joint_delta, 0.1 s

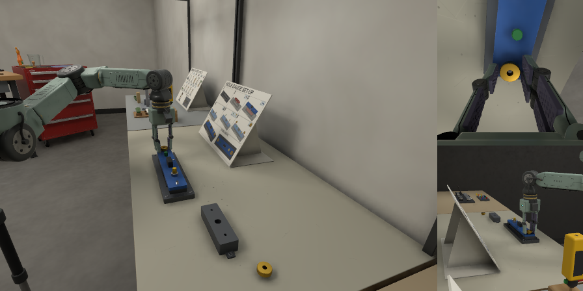R joints -60 109 81 110 69 91 39, 673 15 862, -1 0 -100, -100 0 1, 34. Torso joints 543. Camera 425 -815 1206, 47 80 -37, 86 -50 2

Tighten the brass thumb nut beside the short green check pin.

R498502502500499496207500
